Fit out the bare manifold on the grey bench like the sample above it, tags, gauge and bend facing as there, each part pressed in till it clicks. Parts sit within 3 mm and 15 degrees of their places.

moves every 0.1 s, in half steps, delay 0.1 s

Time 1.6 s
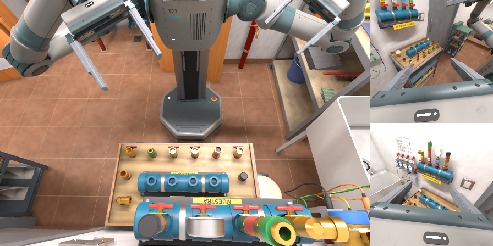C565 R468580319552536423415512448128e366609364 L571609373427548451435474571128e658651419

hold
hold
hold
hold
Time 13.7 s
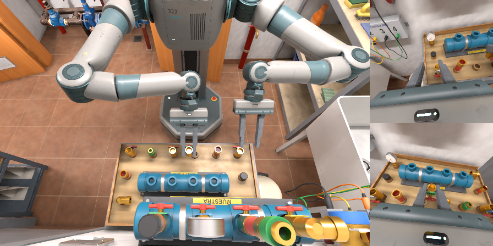C565 R494669295498566425400500502028e412611340 L552670304498567426400500502046e636632366

R388452422
R388452422
R392458426e414486541
R398466431e426488538
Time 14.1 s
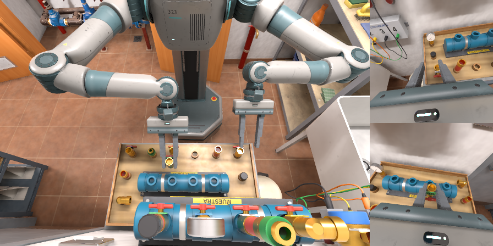C565 R477661282498566425400500502028e395606346 L552670304498567426400500502046e636632366

R417486444e445496529
R440504459
R465512478
R483512491
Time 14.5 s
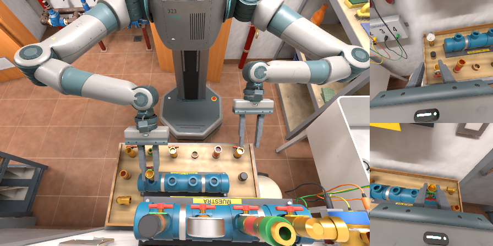C565 R463658272499566425400500502028e385605352 L552670304498567426400500502046e636632366

hold
hold
hold
hold
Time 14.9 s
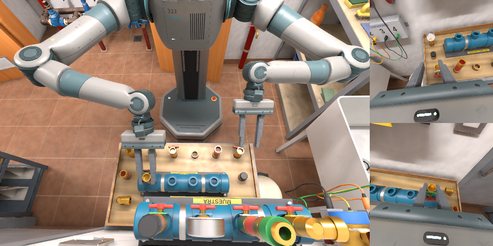C565 R461660271498565424400500502028e383606352 L552670304498567426400500502046e636632366

R498504502
R496512502
R496518502
R496524502
R498530504
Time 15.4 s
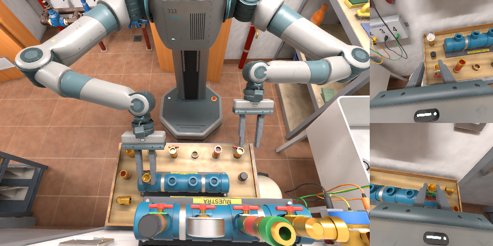C565 R461662271498565424400500502028e383607352 L552670304498567426400500502046e636632366

R500538504502500500500
R496558504
R494570504508500502500e508532494
R494566504
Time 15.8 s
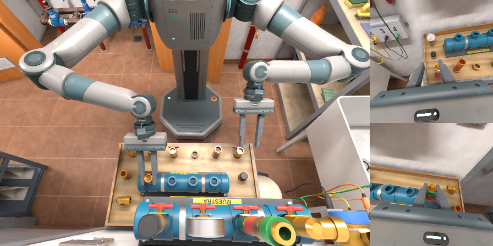C565 R462666271499564424400500502028e383610352 L552670304498567426400500502046e636631366

R494556504
R494530502506500500500
R494506502504500500500
R494498502
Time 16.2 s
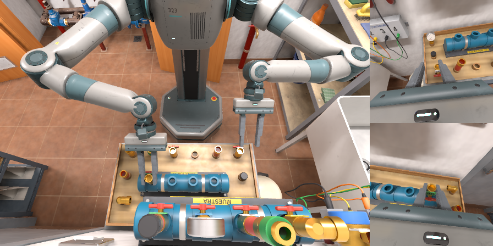C565 R462667271499564423400500502028e383611352 L552670304498567426400499502046e636632366

R494494504502502500500
R494492504
hold
hold
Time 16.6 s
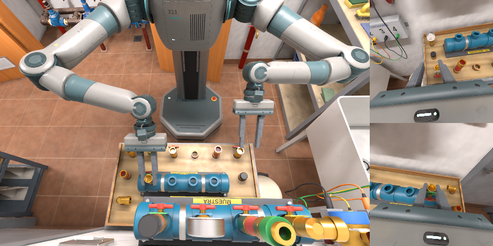C565 R462667271499565424400500502028e383611352 L552670303498567426400500502046e636632366

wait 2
R496496504500500500518
R498498502
hold
R500498504
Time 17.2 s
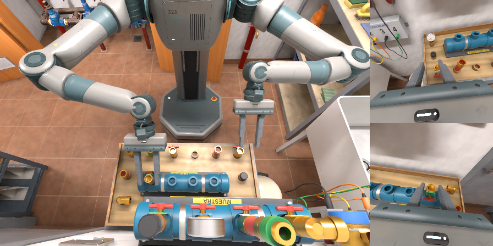C565 R461666271499565424400501502046e383611352 L552670304498567426400500502046e636632366

R501480518e504482500
R502456538
R510444566
R519452587
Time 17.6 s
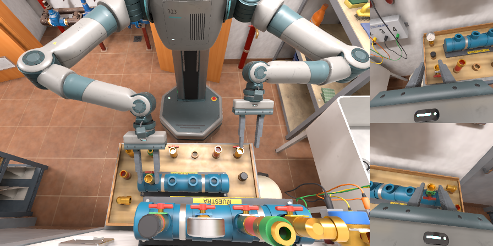C565 R461664273499565424400500502046e383609352 L552670303498567426400500502046e636632366

R531482598e510486495
R543514600e523502485
R551544597498498502500
R555562595
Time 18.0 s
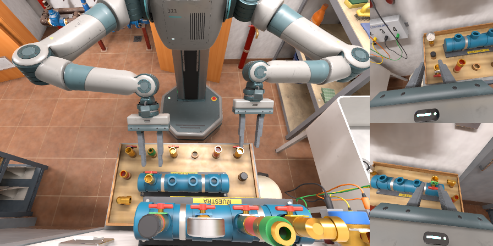C565 R466660287499565424400501502046e383605352 L552670304498567426400500502046e636631366

R555570591
R551572583500498500500e556552469
R539560562
R526548539
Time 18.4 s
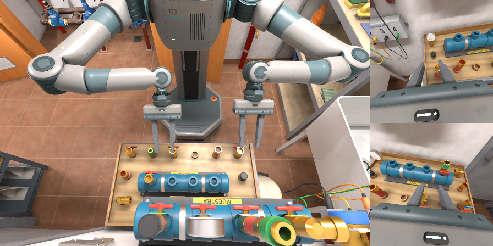C565 R474670301499564423400500501046e391612347 L552670304498567426400500502046e636632366

R515532521
R509520512
hold
hold
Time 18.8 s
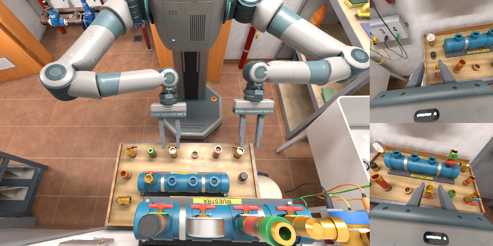C565 R478677306500564423400500500046e396617345 L552670304498567426400500502046e636632366

hold
hold
R501516490500502500500
R505532480
R505548474500504500500
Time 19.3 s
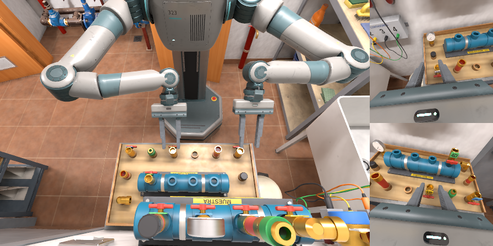C565 R478678306500564424400500500046e396618345 L552670304498567426400500502046e636632366

R503552476
R501540484
R500524492
hold
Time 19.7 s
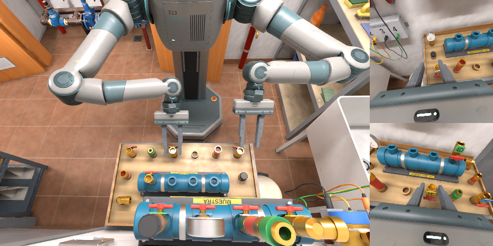C565 R479685302498565424400500502046e398624344 L552670304498567426400500502046e636632366

hold
hold
R498498502500500500460
R498498502500500500460
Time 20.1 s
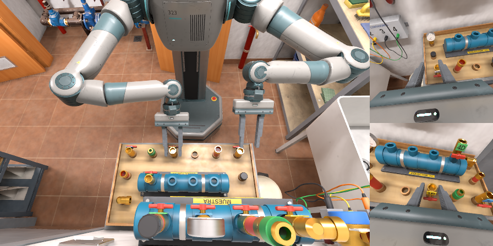C565 R479687301498565424400500502046e398625344 L552670304498567426400500502046e636632366

R498498502500500500463
hold
R498494502
R498474502e500482500
R500448500e500462498
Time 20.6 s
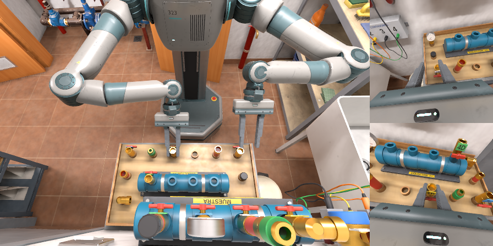C565 R479687301498565424400500502028e398625344 L552670304498567426400500502046e636632366

R512418491e508442496
R529400478e522434493
R554402459e547434485
R577416442e569446480
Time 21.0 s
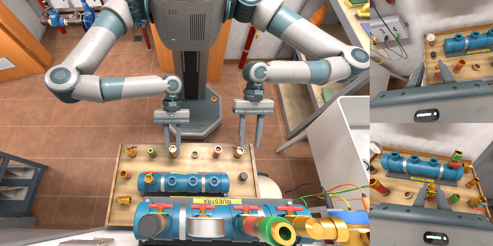C565 R481677300498565424400500502028e399617344 L552670304498567426400500502046e636632366

R594428427498500498500e587458477
R602440418
R606448416
R606452416
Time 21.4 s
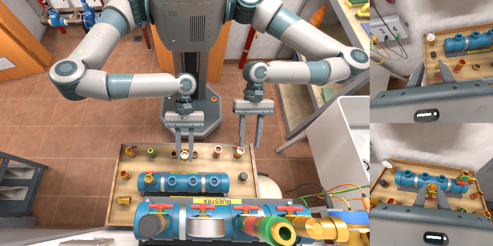C565 R494665289498565424400500503028e412609341 L552670304498567426400500502046e636633366

R602458420
R594466427e602492489
R575484442e584500491
R554502459e562508495
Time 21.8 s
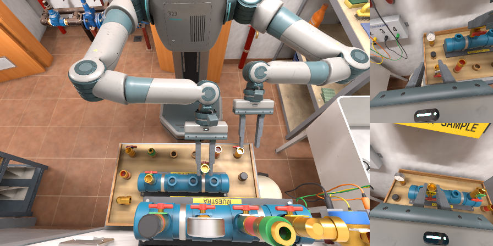C565 R511659276498565424400500503028e428607338 L552670304498567426400500502046e636632366

R529512476
R511514489
hold
hold
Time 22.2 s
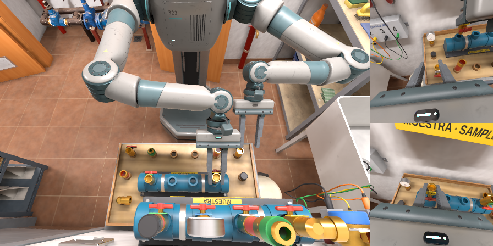C565 R518660270498564424400500502028e435608337 L552670304498567426400500502046e636632366

hold
hold
R500506502
R502514502
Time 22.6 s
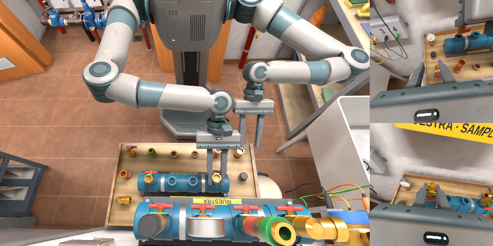C565 R518660270499564423400500502028e435608337 L552670304498567426400500502046e636632366

R500520502
R500524504
R498530504
R498538504502500500500
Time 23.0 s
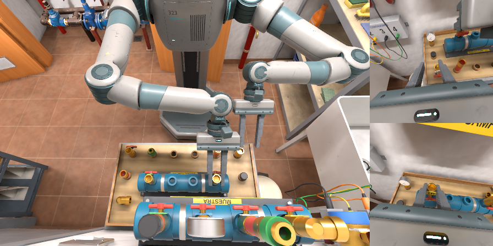C565 R518664270498564423400500502028e436610337 L552670304498567426400500502046e636632366

R500558504504500500500
R502570504508500500500
R502566504
R502554504
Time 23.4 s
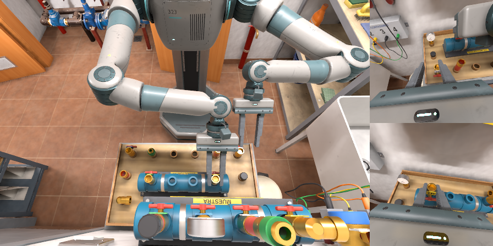C565 R518667270498563423400500503028e436614337 L552669304498567425400500502046e636632366

R502530504506498500500
R502504502504498500500
R502496504502498500500
R502492504
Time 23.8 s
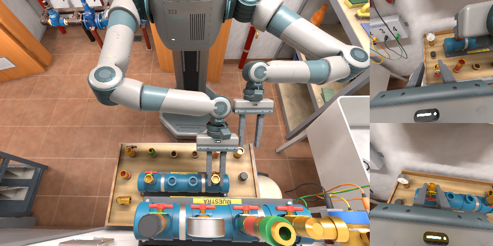C565 R518667270498564423400500503028e437614337 L552670304498567426400500502046e636632366

R502490504
Re504494500
hold
hold
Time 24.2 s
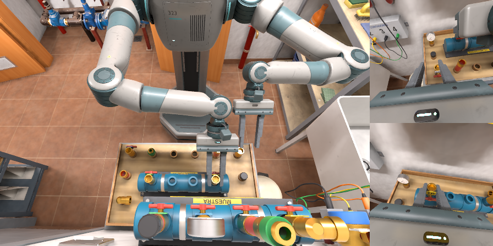C565 R518667270498564424400500503028e436614337 L552670303498567426400500502046e636632366

hold
hold
R500494504500500498518 L486510507
R500498502 L474524507
L470538504
